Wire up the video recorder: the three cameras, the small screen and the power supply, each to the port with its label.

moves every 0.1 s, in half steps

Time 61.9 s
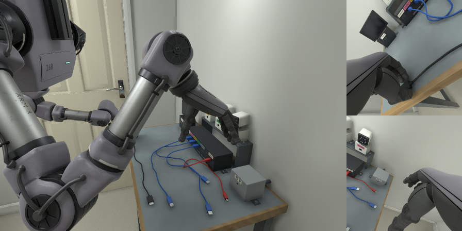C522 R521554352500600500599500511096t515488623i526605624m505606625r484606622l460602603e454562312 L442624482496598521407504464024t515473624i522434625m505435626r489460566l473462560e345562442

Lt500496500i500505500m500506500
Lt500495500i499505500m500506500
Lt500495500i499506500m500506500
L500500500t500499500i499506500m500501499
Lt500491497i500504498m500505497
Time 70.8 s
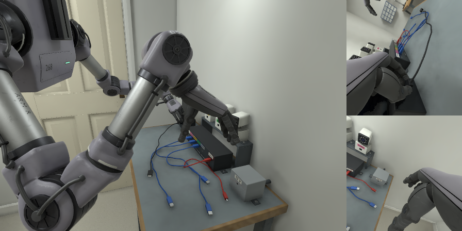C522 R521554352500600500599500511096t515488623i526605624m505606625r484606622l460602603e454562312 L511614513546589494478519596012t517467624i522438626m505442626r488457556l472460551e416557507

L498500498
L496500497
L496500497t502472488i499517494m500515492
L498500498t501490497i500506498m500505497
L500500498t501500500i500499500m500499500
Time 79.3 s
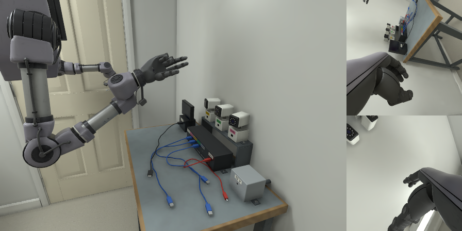C522 R508520419589470466529480594096t515488623i526605624m505606625r489540566l473537560e400578375 L420590591551581529436513576030t515475624i522431625m505431625r489460566l473462559e313539557

R544606434580522568500
R529622458574518569500
R515630484567512570500
R499628506559508569500
R484624522553506570500
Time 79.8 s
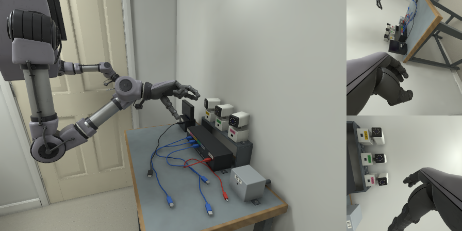C522 R513557410574556462565458563096t515488623i526605624m505606625r489540566l473537560e399579384 L420590591551581529436513576030t515475624i522431625m505431625r489460566l473462559e313539557

R473610530544504564500
R466596533536504561500
R463580528528504553500
R461568526522504548500
R462560520515504543500
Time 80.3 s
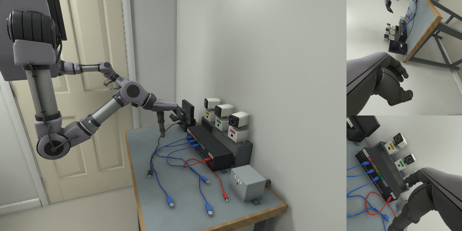C522 R502581418535592481584479551096t515488623i526605624m505606625r489540566l473537560e400580389 L420590591551581529436513576030t515475624i522431625m505431625r489460566l473462559e313539557

R465548514512504537500
R470536509509504530500
R477526506506504523500
R483518505503504519500
R487514504502502512500
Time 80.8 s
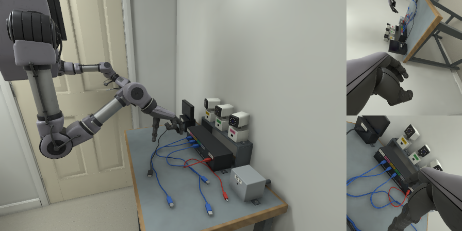C522 R495590421513598486588495547096t515488623i526605624m505606625r489540566l473537560e401580390 L420590591551581529436513576030t515475624i522431625m505431625r489460566l473462559e313539557

R494506501
hold
hold
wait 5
R489512490502510502500t500503501i500497501m500497500
R475526480504522503500t500506501i499494501m500493500
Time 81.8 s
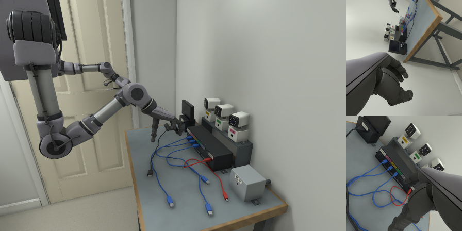C522 R494591420511598486589496545096t515488623i526605625m505606625r489540566l473537560e400580390 L420590591551581529436513576030t515475624i522431625m505431625r489460566l473462559e313539557

R462540471506532503500t500509501i499491501m500491500
R458544471506538503500t500510500i499490500m500490500
R457548468505540505500t500510500i499490500m500490500
R457550468505540505500t500510500i499490500m500489500
R459552469506536503500t500511500i499490500m500489500
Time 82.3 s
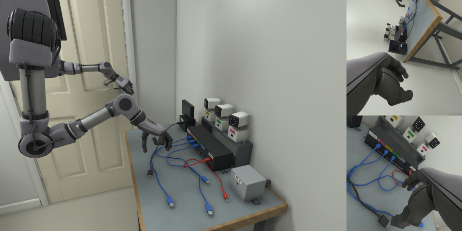C522 R483602413503599489599498514070t515504624i524589626m505590625r489540566l473537560e384578389 L420590591551581529436513576030t515475624i522431625m505431625r489460566l473462559e313539557

R464552472506532503500t500511500i499490500m500489500
R477548482504520503500t500511500i499490500m500489500
R491540492502510500500t500511500i499490500m500489500
R498524500t500509500i499495500m500495500
Rt500502500i500495500m500495500
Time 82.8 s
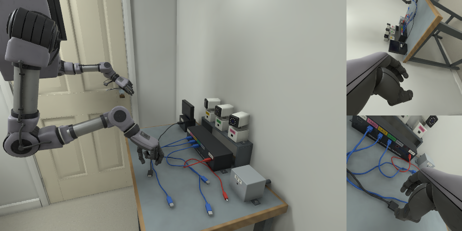C522 R478613409501600492600499497038t515520624i523573626m505573625r489540566l473537560e377576387 L420590591551581529436513576030t515475624i522431625m505431625r489460566l473462559e313539557

Rt500503500
Rt500503499i500496499m500497499r500500499l500500499
R500502500t499500500i500499500m500499500r500500499
R499518506t500499500i500499500r500499500
R498534512498502500500t500506499i500496499m500497499r500500499
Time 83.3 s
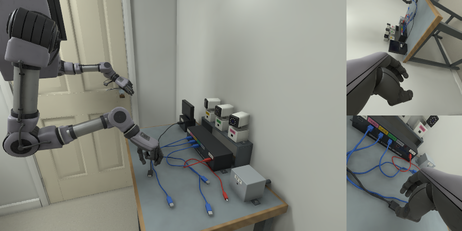C522 R478614409501600492600499498033t515522624i523570626m505570625r489540566l473537559e376576387 L420590591551581529436513576030t515475624i522431625m505431625r489460566l473462559e313539557

R498538512t500501500i500500499m500499500r500500501
R499534508i500501500
R500528502t500498501m500501501r500500501
R496522501
R490512500
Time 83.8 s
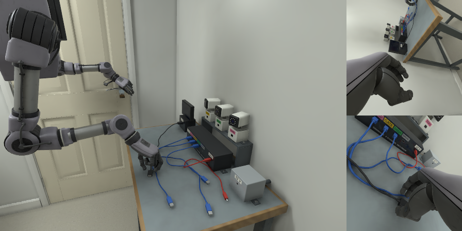C522 R477622411501600491600499497031t515523624i523570625m505569625r489540566l473537559e375576389 L420590591551581529436513576030t515475624i522431625m505431625r489460566l473462559e313539557

R484504499
R480500501
R482500499
R490498496
R500496490
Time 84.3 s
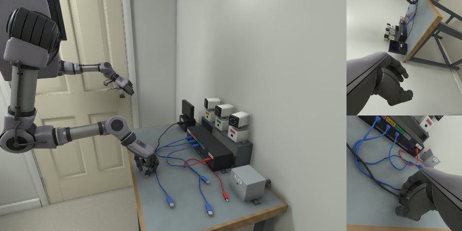C522 R473623411501600491600499497031t515524625i523570625m505570626r489540566l473537559e371574390 L420590591551581529436513576030t515475624i522431625m505431625r489460566l473462559e313539557

R506496489
R506496489
R505498493
hold
hold
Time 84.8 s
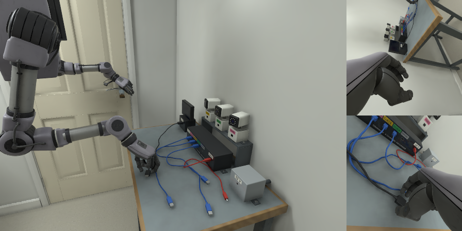C522 R474622408501600491600499497031t515524625i523570625m505570626r489540566l473537559e373574387 L420590591551581529436513576030t515475624i522431625m505431625r489460566l473462559e313539557

hold
R502504502502504500500
R504510503502508500500
R504510503500510502500
R504508501498508502500t500503500i500499500m500498500
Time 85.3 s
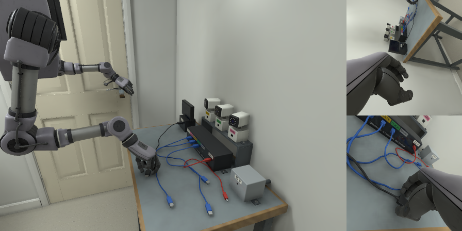C522 R475624409500600492600499492031t515524625i523570625m505570626r489540566l473537559e373575388 L420590591551581529436513576030t515475624i522431625m505431625r489460566l473462559e313539557

R504504501500504500500t500506500i500496500m500495500
Rt500506500i500496500m500495500
R500502500t500505500i500495500m500494500
Rt500505500i500495500m500494500
Rt500505500i500495500m500494500
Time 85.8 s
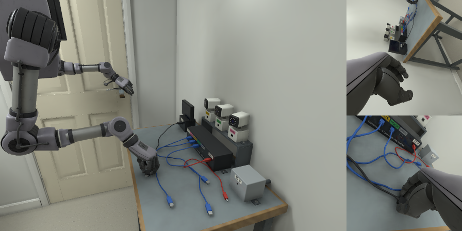C522 R475624409500600492600500490018t515529625i522563625m505562626r489540566l473537559e374575388 L420590591551581529436513576030t515475624i522431625m505431625r489460566l473462559e313539557

Rt500501499i500495500m500499499
Rt500504499i500499500m500498499
Rt502518494i500494497m500491496r500500498l500500499
R498500500t504532488i499487495m500485493r500500497l500500498
Rt505541480i499481492m500480490r500500497l500500497
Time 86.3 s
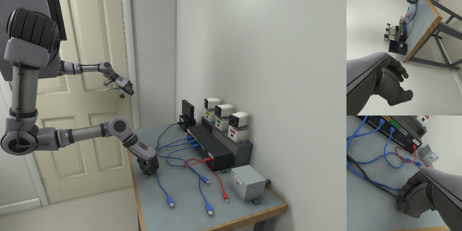C522 R475624409500600492600500490014t515532624i522561625m505561625r489540564l473537558e374575388 L420590591551581529436513576030t515475624i522431625m505431625r489460566l473462559e313539557

Rt505539481r500500497
Rr500500497l500500498
Rr500500497l500500498
Rr500500497l500500498
R500496500
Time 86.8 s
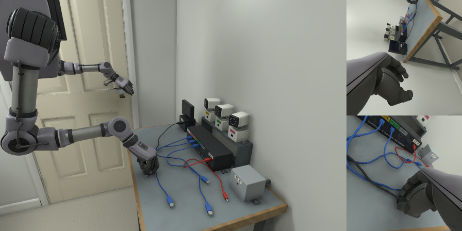C522 R475624409500600492600499490013t515533624i522561625m505561626r489540560l473537554e374575388 L420590591551581529436513576030t515475624i522431625m505431625r489460566l473462559e313539557

R502474500r500501497l500501498
R503450505500496500500
R508442515500484500500
R511450528500472500500r500501499l500501499
R516470537500466500500
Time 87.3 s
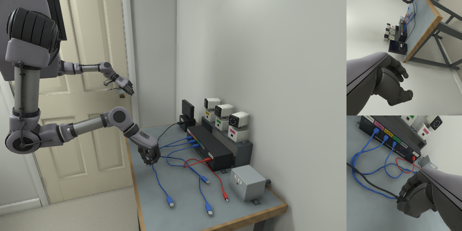C522 R477613413501600492600499504013t515533624i522561625m505561626r488542557l473539552e375576391 L420590591551581529436513576030t515475624i522431625m505431625r489460566l473462559e313539557

R517486541500462498500
R517496541502462498500r500501499l500501499
R518498539502462500500
R520498540502462500500
R519500542500460498500
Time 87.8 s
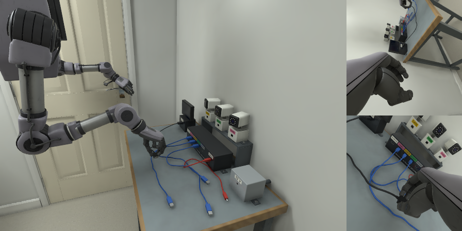C522 R482612424504600493593499538013t515533624i522561625m505561626r488543556l472540551e381578393 L420590591551581529436513576030t515475624i522431625m505431625r489460566l473462559e313539557

R517500541502460498500
R515500541502462500500
R518500539502462500500
R518500539502462500500
R518500539502462500500
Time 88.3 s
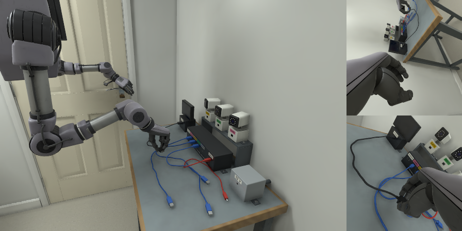C522 R486612434507600496574498567013t515533624i522561625m505561626r488543556l472540551e391579394 L420590591551581529436513576030t515475624i522431625m505431625r489460566l473462559e313539557

R518500539500462500500
R519500542502460498500
R519498542502460498500
R520498540502460500500
R517500541502462500500
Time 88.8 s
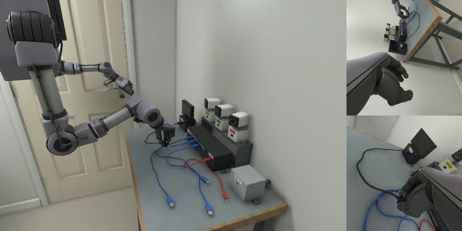C522 R491612445508600499545497589013t515533624i522561625m505561626r488543556l472540551e403580395 L420590591551581529436513576030t515475624i522431625m505431625r489460566l473462559e313539557

R517500541502462500500
R518500539500462500500
R520498540500462500500
R519500542502462500500
R517500541502460498500
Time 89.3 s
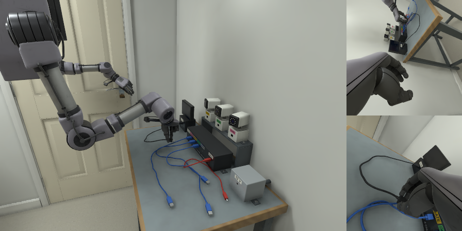C522 R496612456508600503513496599013t515533624i522561625m505561626r488543556l472540551e417579401 L420590591551581529436513576030t515475624i522431625m505431625r489460566l473462559e313539557

R518500539502460498500
R517498541502462500500
R521500542500462500500
R525502543500462500500
R531504542500466500500
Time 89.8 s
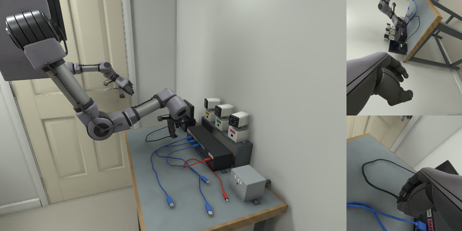C522 R501613467506600506478496597013t515533624i522561625m505561626r488543556l472540551e431574410 L420590591551581529436513576030t515475624i522431625m505431625r489460566l473462559e313539557

R538504537502474500500
R546506530502484498500
R542510517
R534510512
R519506505
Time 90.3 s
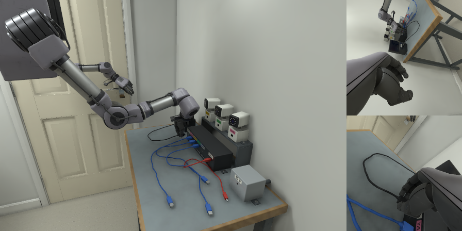C522 R511615473506600508468495595013t515533624i522561625m505561626r488543556l472540551e444566417 L420590591551581529436513576030t515475624i522431625m505431625r489460566l473462559e313539557

hold
hold
R500500500
hold
Rt506537482i498480492m500480489
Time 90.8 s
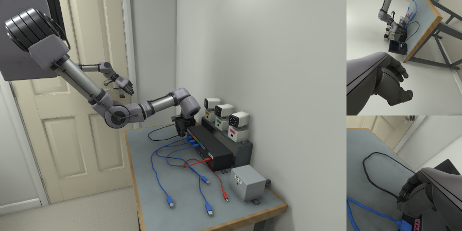C522 R512615473506599508469495595013t515533624i522561625m505561626r488543556l472540551e445565418 L420590591551581529436513576030t515475624i522431625m505431625r489460566l473462559e313539557

R506500503498496500500
R511500504496494499500
R515498507
R513500504498498500500
R511500504
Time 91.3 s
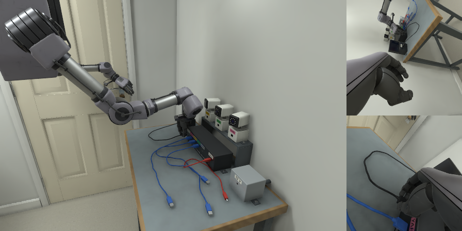C522 R515615474506600506466497594013t515532624i522561625m505561625r488543556l472540551e449562420 L420590591551581529436513576030t515475624i522431625m505431625r489460566l473462559e313539557

R510498502
hold
R506498499
R507498497
R507498495
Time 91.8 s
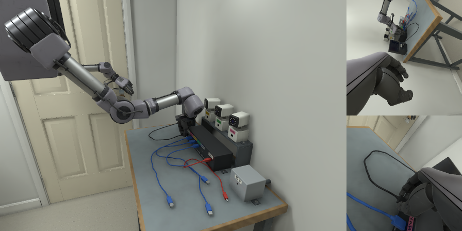C522 R516615474506600506466497594013t515532624i522561625m505561625r488543556l472540551e450561420 L420590591551581529436513576030t515475624i522431625m505431625r489460566l473462559e313539557

R506500499
R506500501
hold
hold
R508498501498494502500
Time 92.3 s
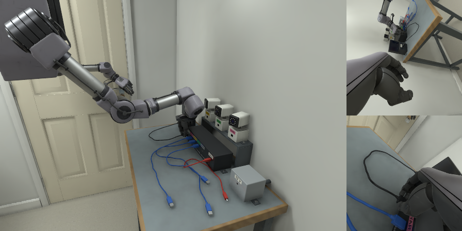C522 R516615474506600506465497594013t516532624i522561625m505560625r488543556l472540551e451561420 L420590591551581529436513576030t515475624i522431625m505431625r489460566l473462559e313539557

R512496502497488504500
R513496504498488502500
R513498504500492500500t503537482m500481490
R514500502500496498500
R516500499500496498500
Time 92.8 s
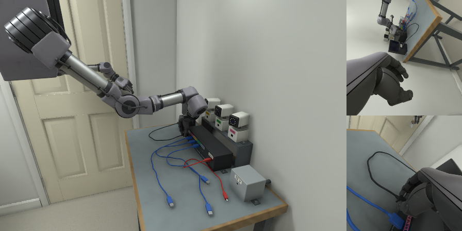C522 R517615474503600505458497591013t518533624i522562625m505560625r488543556l472540551e455556423 L420590591551581529436513576030t515475624i522431625m505431625r489460566l473462559e313539557

R517498497
R521494497500496498500t501536482i498479491m500482491
R520492499
R522490502500498498500t502537481i498480492
R522492502501496496500
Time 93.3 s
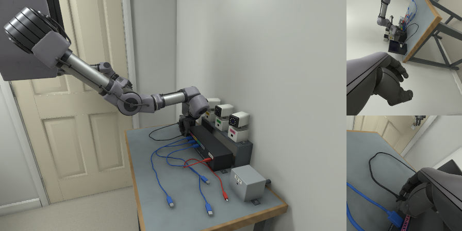C522 R518615474502600505455497589013t518534624i522563626m505561625r488543556l472540551e457554424 L420591591550581529436513576030t515475624i522431625m505431625r489460566l473462559e313539557

R524494502501496496500
R518498501
hold
hold
R506498501
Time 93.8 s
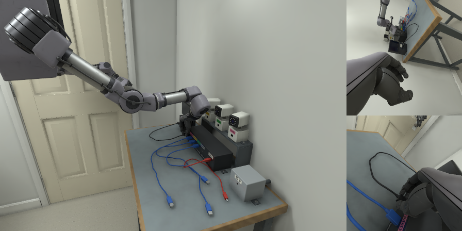C522 R518615474502600505453497588013t518534624i522564626m505561626r488543556l472540551e459552424 L420591591551581529436513576030t515475624i522431625m505431625r489460566l473462559e313539557

R498500500
R496502499
R496502499t501528488i499484495m500485493
R498502500t501510497i500494499m500495498
R500502500t501500500i500501500m500501500
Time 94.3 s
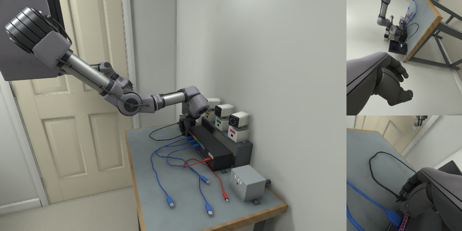C522 R518615474504600505453497588015t518533624i522564626m505561626r488543556l472540551e457555423 L420590591551581529436513576030t515475624i522431625m505431625r489460566l473462559e313539557

R502502500
R500498500t500500499i500501500
R492480497i500501500m500501500
R481462493t500498500i500503500m500503500
R457448481500502500500t499493500i501506499m500507499r500499503l500499502
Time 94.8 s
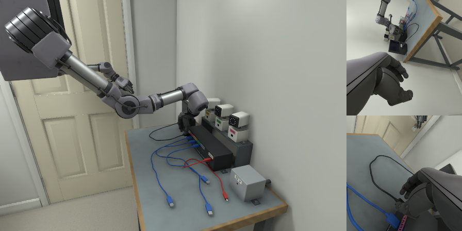C522 R516611473504600505453497588018t518532624i522567626m505564626r488543556l472540551e455557422 L420590591551581529436513576030t515475624i522431625m505431625r489460566l473462559e313539557

R439448467500506498500t498491501m500507500r500499505l501498505
R452464447499518496500i500503500r500499505l501498506
R481482434497530491500t498502500i500498500m500497500r500498508l500499506
R507496432498536489500i500495500
R517504434500538488500t499501500i500497500m500499500
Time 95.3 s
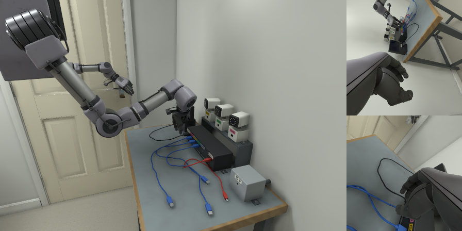C522 R509603458512599502474501597025t515527624i522568625m505567625r489540566l473538559e441570409 L420590591551581529436513576030t515475624i522431625m505431625r489460566l473462559e313539557

R523506437500538488500t500509498i500496499m500496498r500501500
R523506435498538488500t499500500i500499500m500499500r500501500
R523506437498538488500t500505499i500497499m500497499
R523506437498538486500t501512496i499493498m500493498r500500497l500500498
R525504437498538486500t500499500i500501500m500500501r500499500l500500501
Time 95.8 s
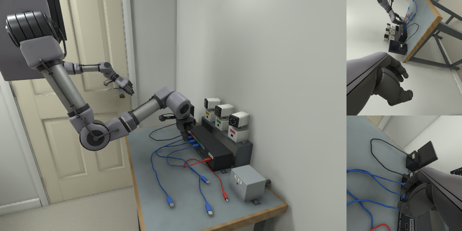C522 R516604442523597495508503600010t516537622i522562624m505561624r489541564l473538558e434574393 L420590591551581529436513576030t515475624i522431625m505431625r489460566l473462559e313539557

R525504437498538486500t500494502i500502501m500503501l500500501
R525506437498538486500
R522506439498538488500
R523506437498540488500
R523506437498538486500
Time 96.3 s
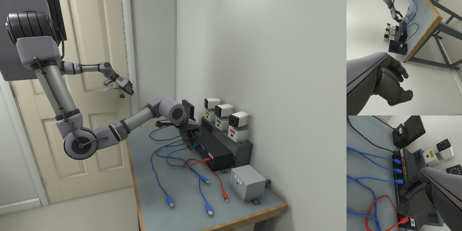C522 R522605427530594486539502592022t515528624i522566625m505566625r489540566l473538560e427575381 L420590591551581529436513576030t515475624i522431625m505431625r489460566l473462559e313539557

R523508437498538486500
R525506437498538486500
R524506439498538488500
R524506439498538488500
R525506437498538486500
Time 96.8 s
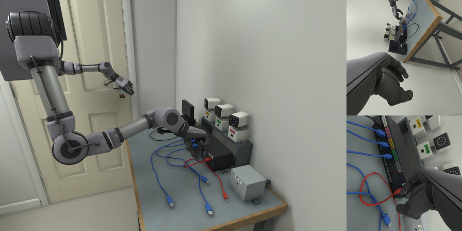C522 R529607408534590472570495571022t515528624i522566625m505566625r489540566l473538560e423575374 L420590591551581529436513576030t515475624i522431625m505431625r489460566l473462559e313539557

R525508437496538485500
R522512441496536487500
R521518449498532489500
R514528466499522494500
R507532485499510496500
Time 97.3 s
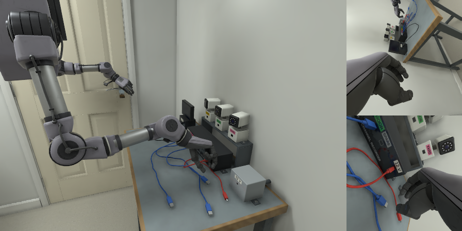C522 R533611395533587462586489551022t515528624i522566625m505566625r489540566l473538560e422575372 L420590591551581529436513576030t515475624i522431625m505431625r489460566l473462559e313539557

R501522496
hold
R500502500
hold
R500504502
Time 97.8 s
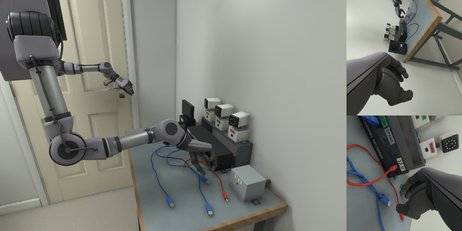C522 R533614395533586462586489550022t515528624i522566625m505566625r489540566l473538560e422575373 L420590591551581529436513576030t515475624i522431625m505431625r489460566l473462559e313539557

R500520500
R498538502
R498544502
R498538500
R500530500
